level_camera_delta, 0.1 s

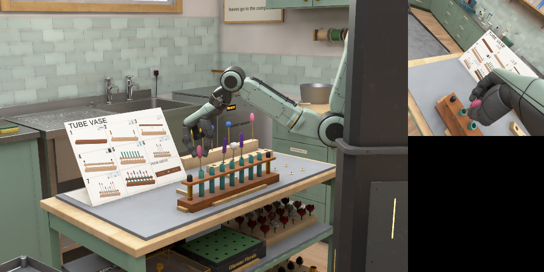R -22 399 1557, 5 100 -2, -90 5 43, 15, tips 19 36 149, 31 68 150, 9 72 150, -13 50 70. Base. Camera 592, 0 22 98, 100 1 0

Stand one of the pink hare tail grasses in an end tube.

R500500500500500500517t500492500i500513500m500510500r500499506 B500500500
